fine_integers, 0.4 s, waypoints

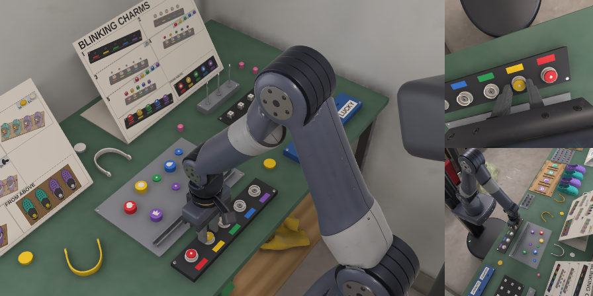R 435 2 842, -2 0 -100, 0 100 0, 28. Base. Camera -52 570 1874, 43 -55 -71, -79 -62 0
43497,238,84169,-62,-31231,-35,2838,0,0,0

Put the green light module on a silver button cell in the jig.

58178,-4047,85387,-66,-31272,-36,2838,-1,-28,2
